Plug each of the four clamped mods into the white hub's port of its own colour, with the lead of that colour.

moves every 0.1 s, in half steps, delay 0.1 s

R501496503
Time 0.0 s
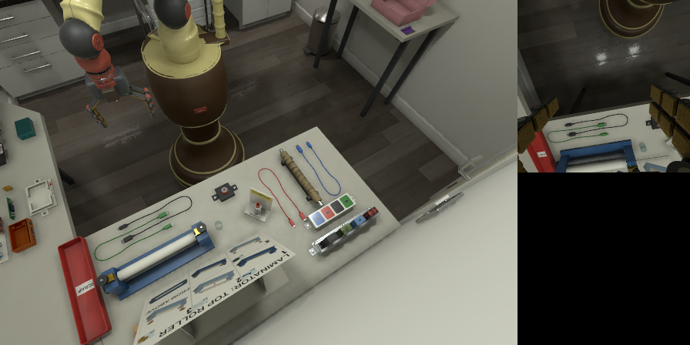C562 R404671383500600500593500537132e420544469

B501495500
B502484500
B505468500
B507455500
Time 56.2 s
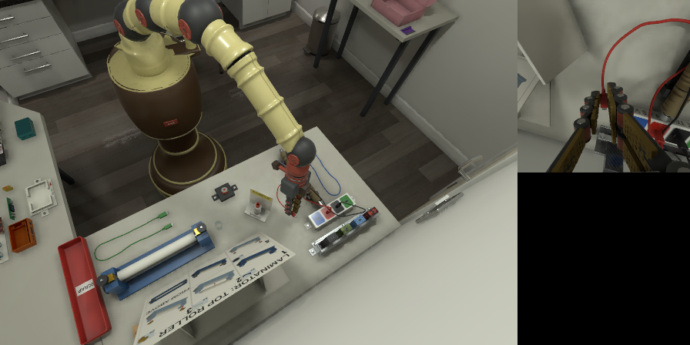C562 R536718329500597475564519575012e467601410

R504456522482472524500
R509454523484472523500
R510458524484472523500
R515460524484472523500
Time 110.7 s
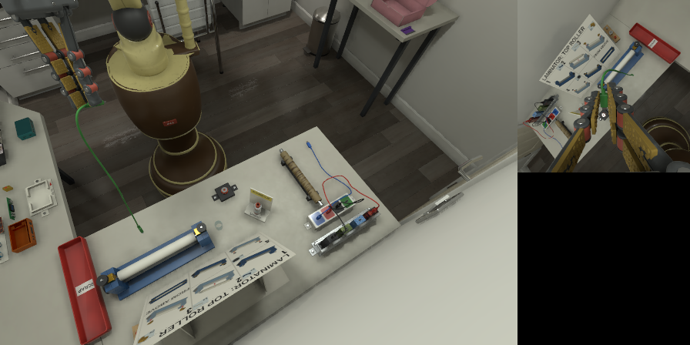C562 R432587333514589457405524519012e396538465

R586488572502466508500
R587494571503464509500
R590498570503462509500
R591500569502462508500
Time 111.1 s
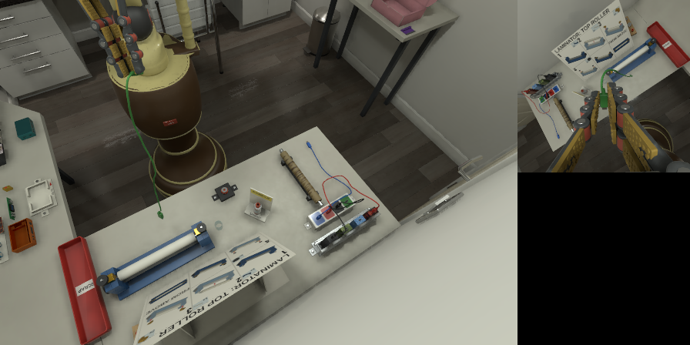C562 R451585348517591461401517496012e396537470

R593500565502462508500
R595498564501462510500
R597498560501462510500
R598500559502464508500
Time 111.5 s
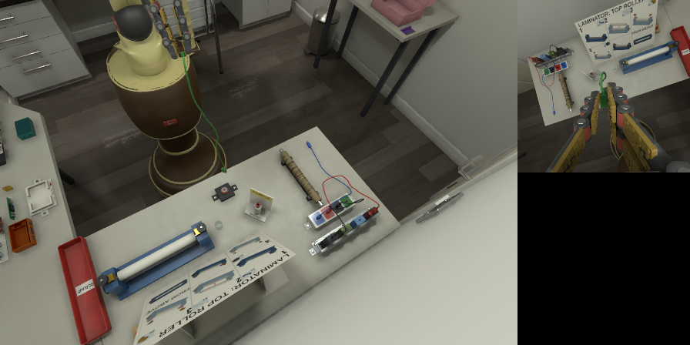C562 R471585361519592466405508470012e399537470

R597500556500464507500
R597502556499464509500
R599508554500466507500
R595520552503472507500
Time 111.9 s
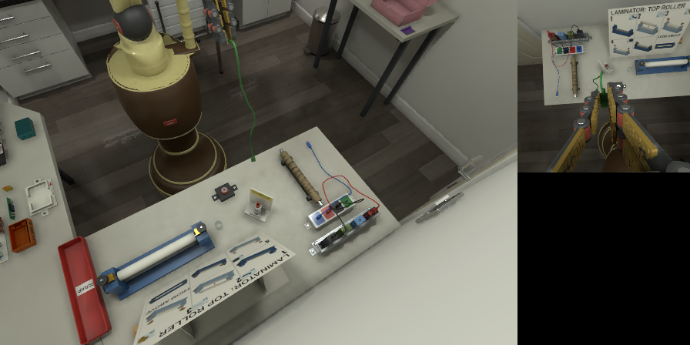C562 R491585373520593470415501447012e405538466

R587544546502484504500
R573564539
R545578526
R517578514
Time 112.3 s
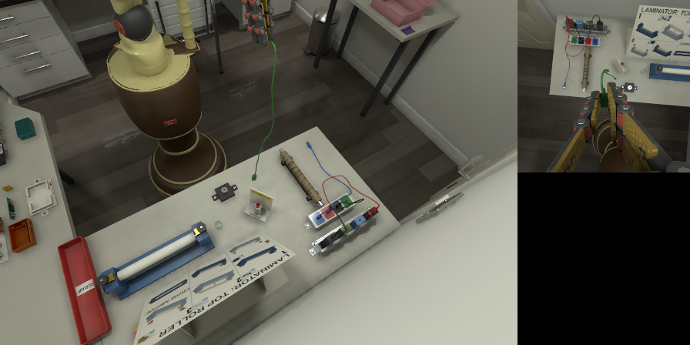C562 R509596382520594473421499439012e411540464

R499552504
hold
hold
hold
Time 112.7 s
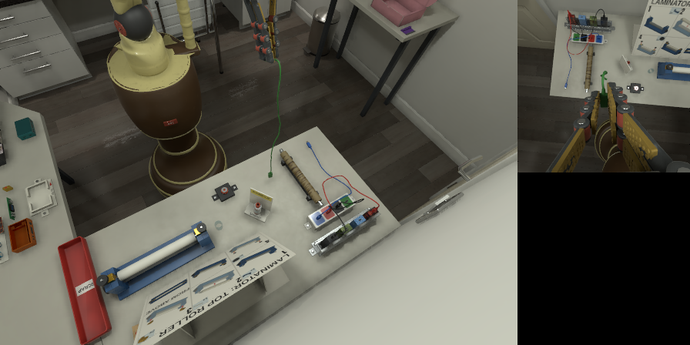C562 R510605383521594473421500439012e411540464

hold
hold
hold
R493496500
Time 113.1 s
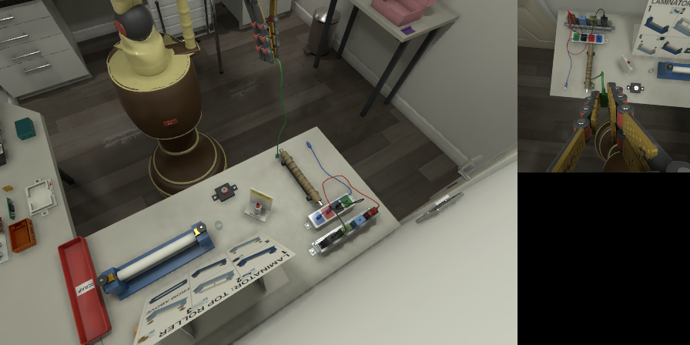C562 R510605383520594473421500439012e411540464

hold
hold
hold
R497504501
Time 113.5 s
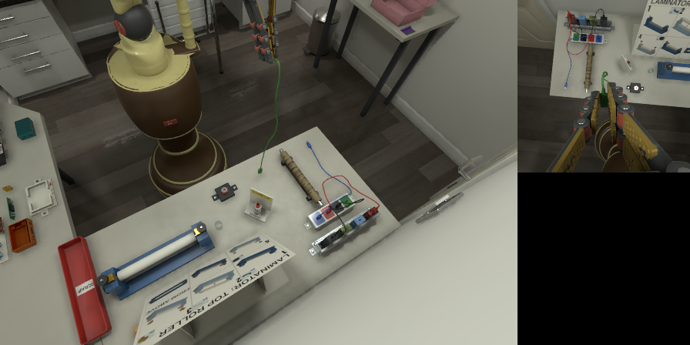C562 R510605382521594473421500439012e411540464

R503534495
R509570487
R516596477
R521600468
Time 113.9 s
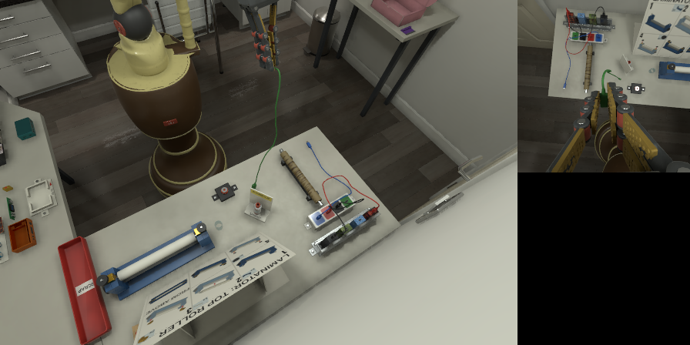C562 R512615380520594473421500439012e415541461

R526598462
R532594456497500501500
R537582455488506507500
R540574455478512514500
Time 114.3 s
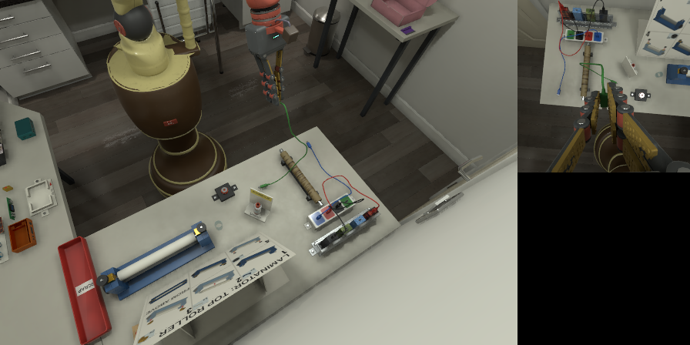C562 R518636372519594473421498439012e426547453

R545566455468516515500
R545564455464516514500
R544564452462514510500
R546566449461512508500
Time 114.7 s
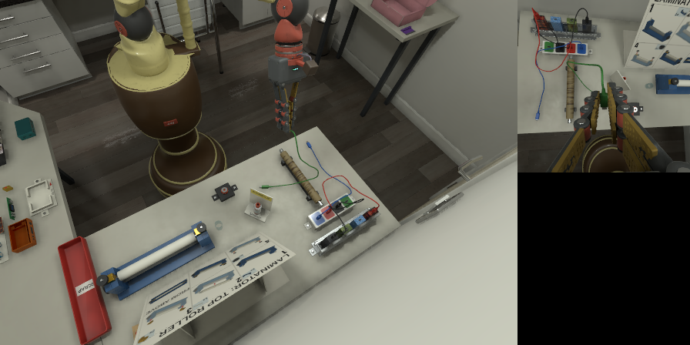C562 R527651362504588453416478450012e442556448

R546570446459510504500
R547572447458508498500
R553572449458504494500
R560568451459498489500
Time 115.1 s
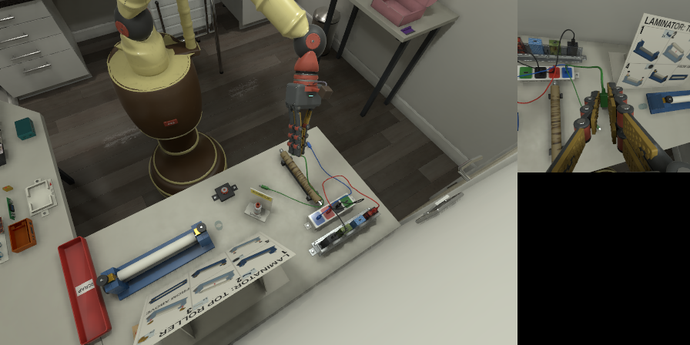C562 R537667351498573431414464464012e457570443

R567564454461494483500
R573560460462490477500
R578550466467486473500
R581544473471482471500
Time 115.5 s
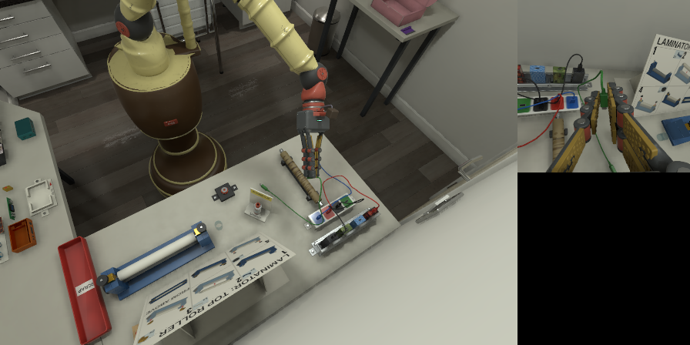C562 R552681341508553415411465470012e469587439

R583536474477480470500
R582536475480478469500
R579534471483478467500
R572536464486476464500
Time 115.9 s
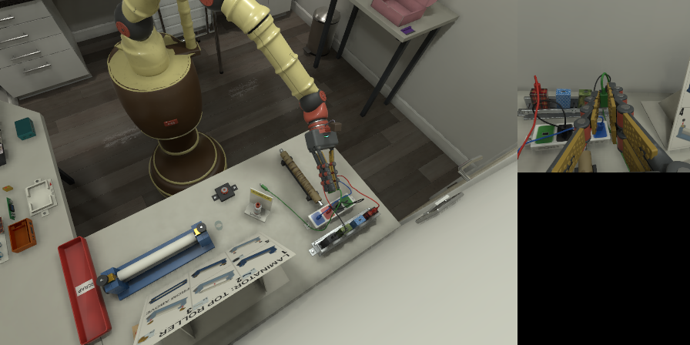C562 R569690335527536411410478463012e475603435

R562538450489476463500
R547542438492478466500
R526538433495484475500
R502528436497490486500
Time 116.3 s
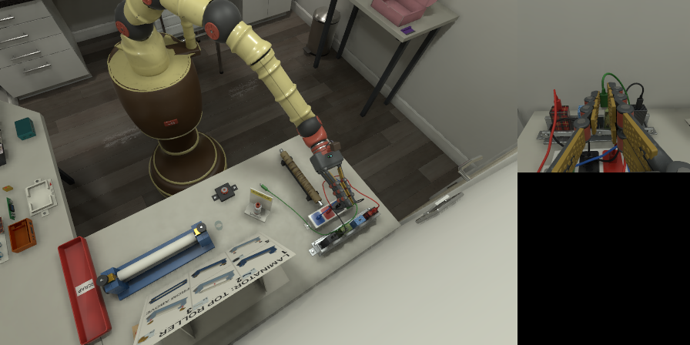C562 R581700324546522414412496452012e476623426

R485514451
R478502468
R484496484
hold
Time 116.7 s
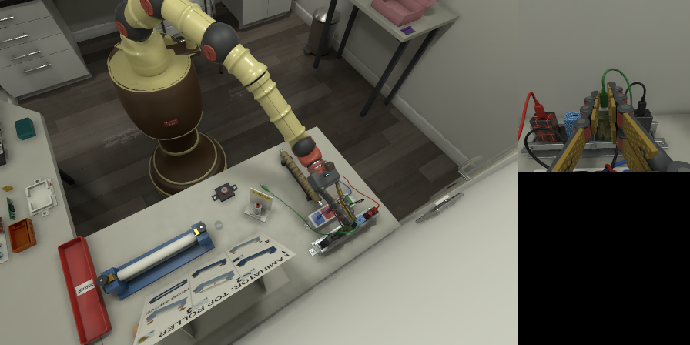C562 R579704315549520415414499449012e474627422

hold
hold
hold
hold
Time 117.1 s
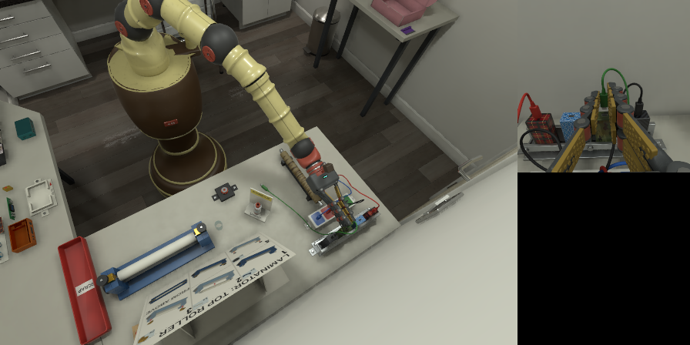C562 R579704314549520415414499449012e474628422

R494492501
R494490501
hold
hold
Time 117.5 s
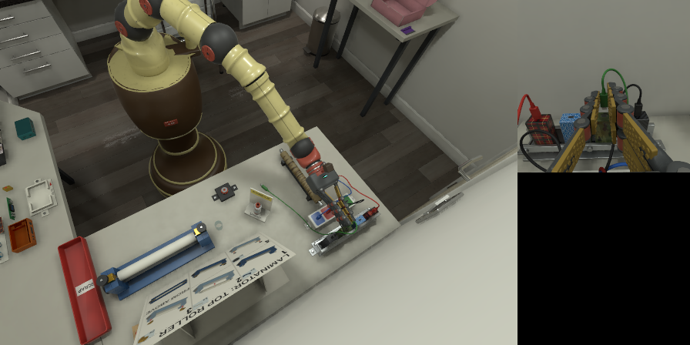C562 R578704314549520415414499449012e474627422

hold
R499506502498500499500
R499514502496498499500
R499518502
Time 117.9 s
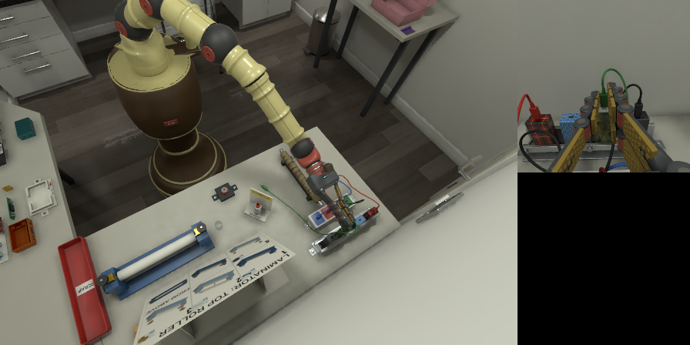C562 R579706314550519415414499449012e474629421

R497512501
R496508502
R496504502
R496510502
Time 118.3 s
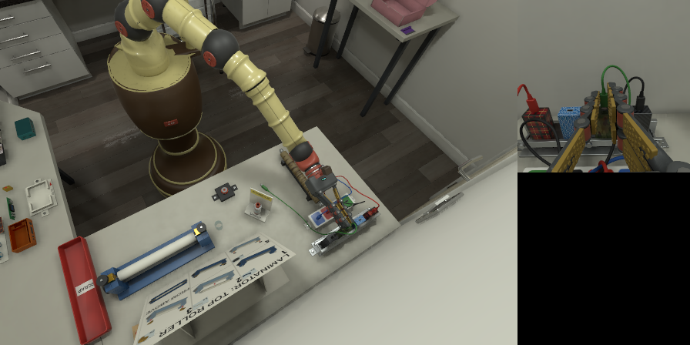C562 R579708314550517415414498449012e474632421

R496518502
R496524502
R496530502
R496530502
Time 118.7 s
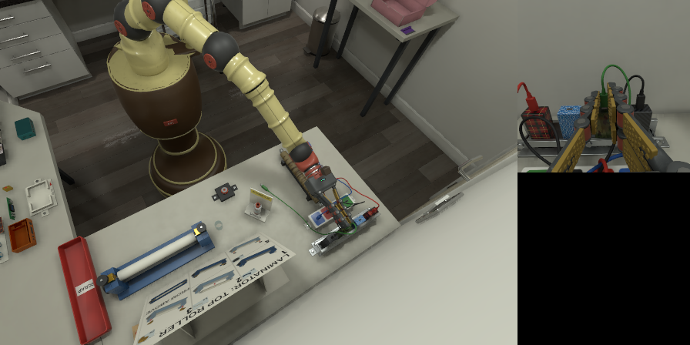C562 R579709314550515415414498449012e475635421

R498526503
R498506503
R496494502
R496492502
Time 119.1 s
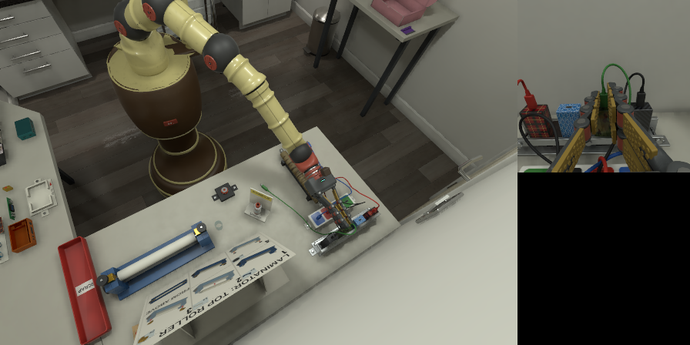C562 R579710314550517415414498449012e475634421

hold
hold
R497494505
R497498505500500500513
hold
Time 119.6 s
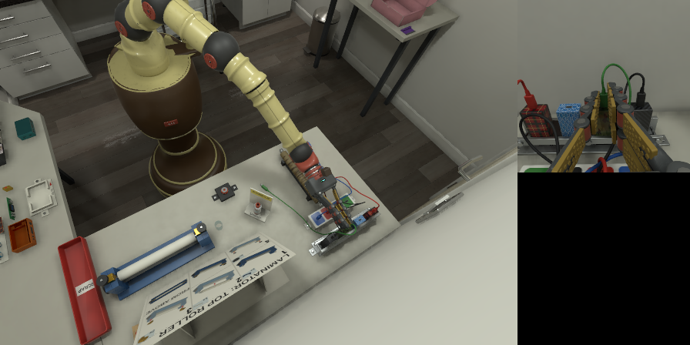C562 R579710314550518415414498449012e475633421

hold
hold
hold
hold
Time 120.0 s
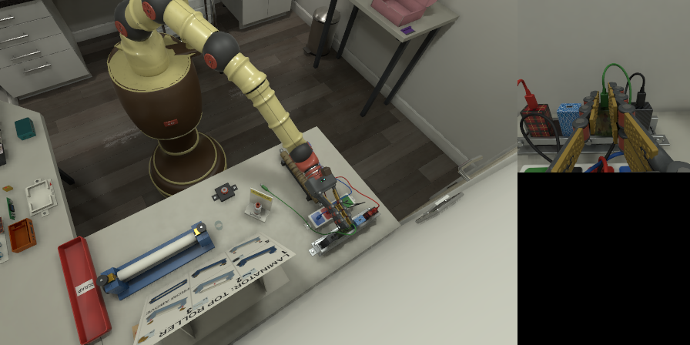C562 R579710315550518415414498449021e475633421

hold
hold
R482494524
R465492551502502501500
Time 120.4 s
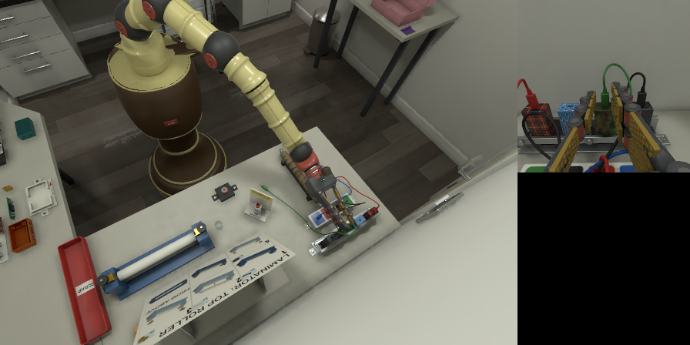C562 R579710315550518415414498449025e474632422

R455486578501510506500
R455470585502518511500
R461462587505526518500
R468458587508532520500
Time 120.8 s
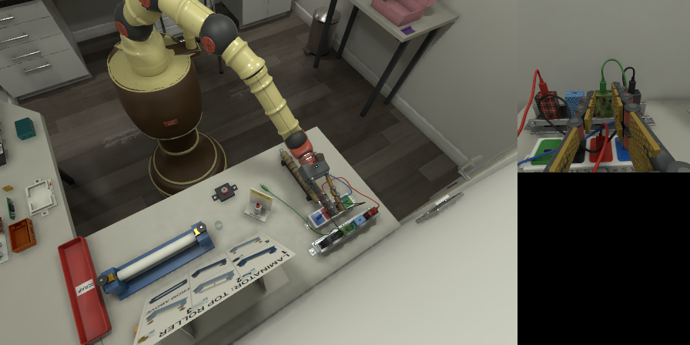C562 R570707330543521412411494455025e474618432

R482464594512534522500
R491478600516534523500
R497486601522530522500
R497488597525528520500
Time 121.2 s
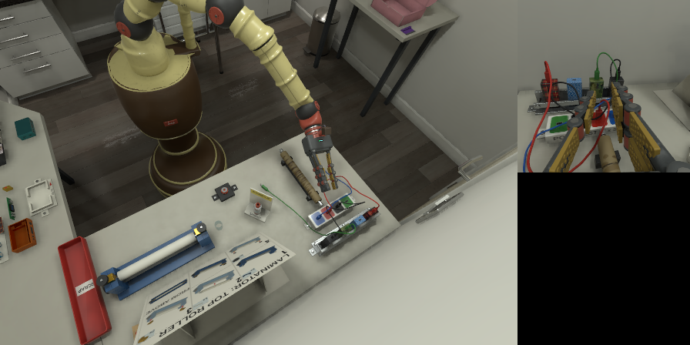C562 R567702349519534408405483474025e480608444

R499488591529524517500
R498490585535520516500
R497490580537516513500
R497488575538514511500
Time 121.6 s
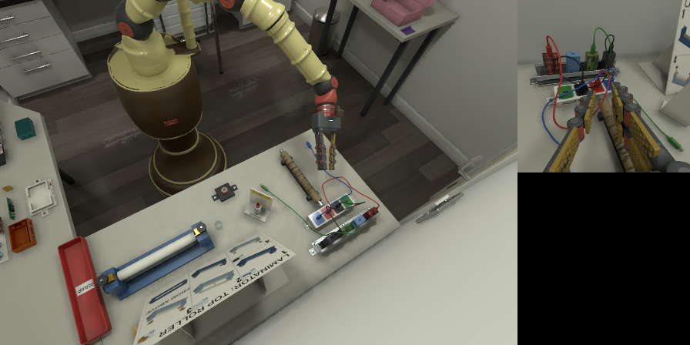C562 R567701367500554416404476484025e484602451

R496490570539510510500
R499490567539508510500
R496490563540506508500
R498492561542502506500
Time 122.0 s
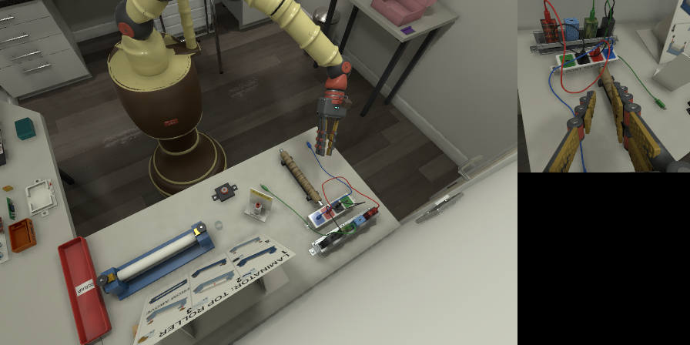C562 R567700381490573433405473484025e484597452

R495494557543500505500
R495500554544500503500
R495504550542498502500
R496510545542496502500
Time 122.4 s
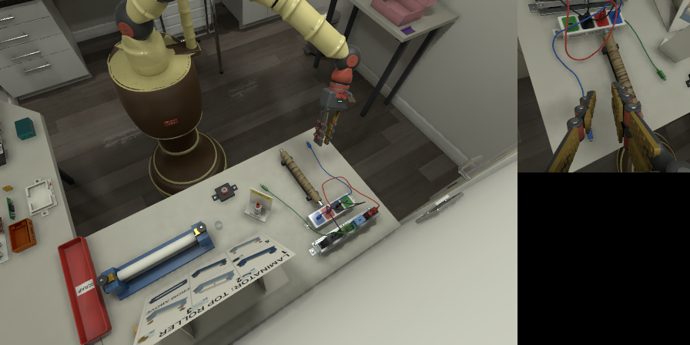C562 R567700392488589456406476477025e483594450

R497516541542496502500
R497522537543496500500
R496530531543496497500
R497534527541496496500
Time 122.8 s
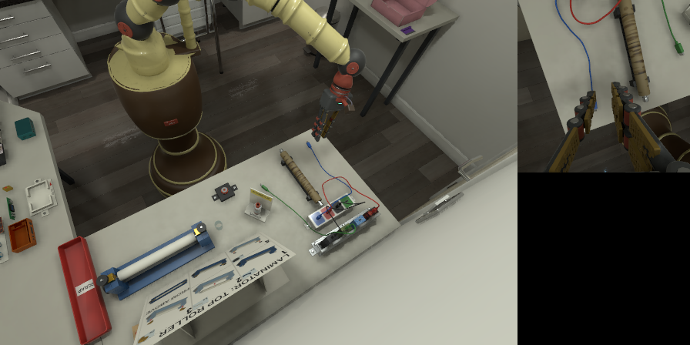C562 R567705400487598483407483468025e483597444

R495538521542496495500
R497540515541496494500
R496542509532498492500
R496538509523498494500
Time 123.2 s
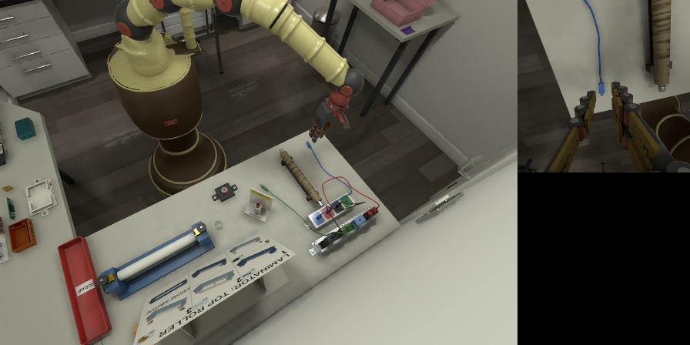C562 R566714403490599510407495463025e484604436

R497522508
R497504505
R498494503501500498500
hold
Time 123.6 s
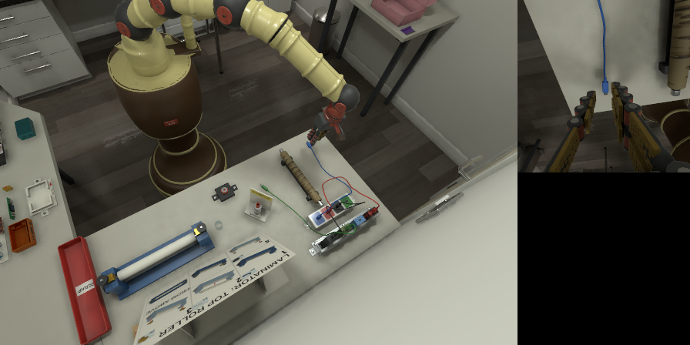C562 R566718404492598517407499462025e484606434

Re509510494
hold
hold
R492524504
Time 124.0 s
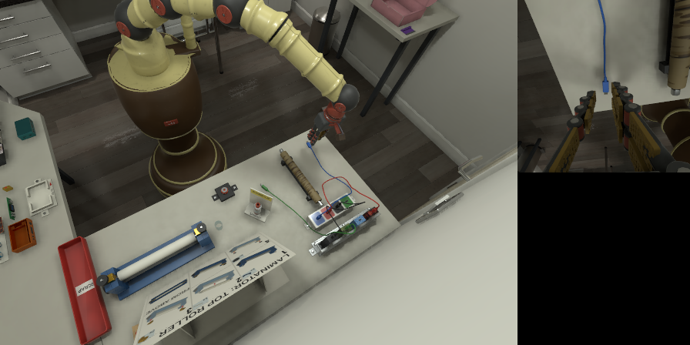C562 R566718404493598518407500462025e484606434

R489550505
R487560505
R494546501
R496532502
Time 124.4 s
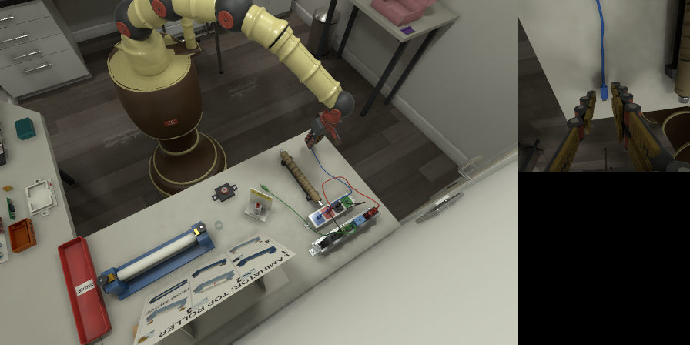C562 R565728405492598518407500462025e485611433

R496522502
R496508502
hold
R496500502500502500500
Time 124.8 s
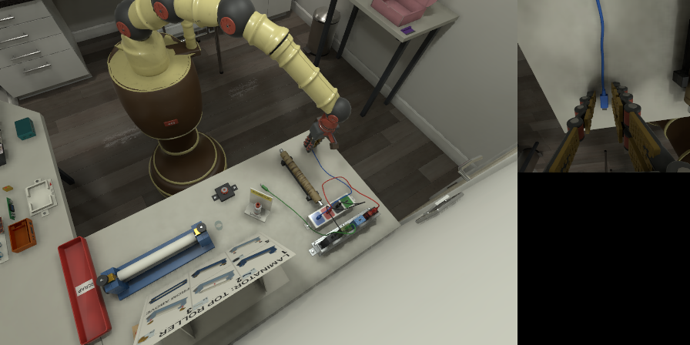C562 R565732405493598518407500462025e486613433

R496500502500502500482
hold
hold
hold
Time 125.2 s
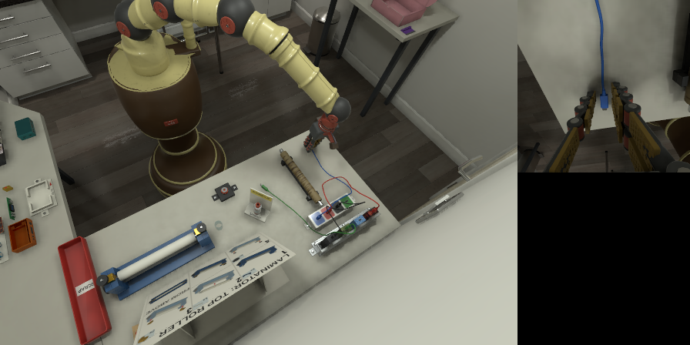C562 R565732405493598518407500463025e486613433

hold
hold
hold
hold
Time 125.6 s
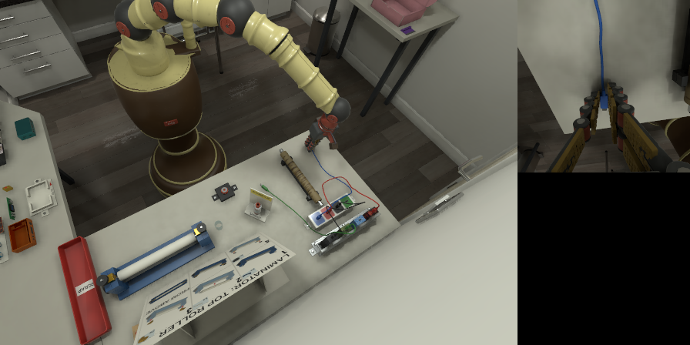C562 R565733405492598518407500463012e486613433

hold
hold
hold
hold
R497468501496500499500
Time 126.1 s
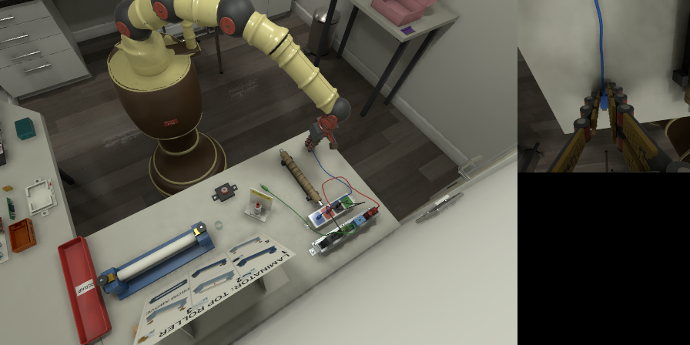C562 R565733405492598518407500463012e486613433

R497438501490498501500
R500418500479498503500
R497426501467498507500
R498434492459498506500
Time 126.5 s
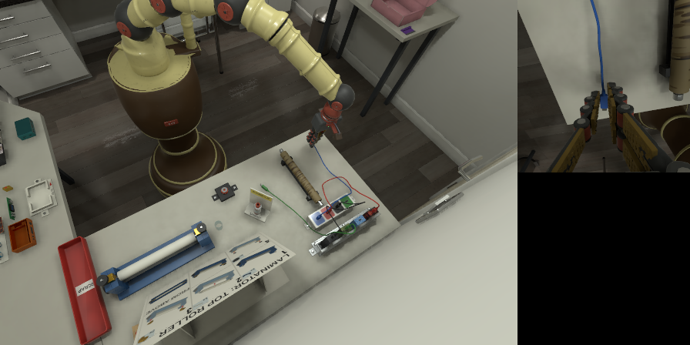C562 R565720405491599504408493462012e484602439

R500438483459498506500
R499440473459498504500
R498444467458500501500
R497446462458500498500
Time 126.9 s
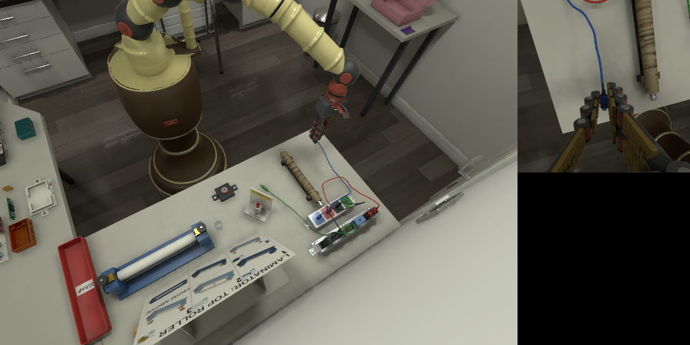C562 R565709399489596476408481465012e483595447

R496452456458500498500
R497456450459500497500
R499460444458500494500
R498462438460498492500
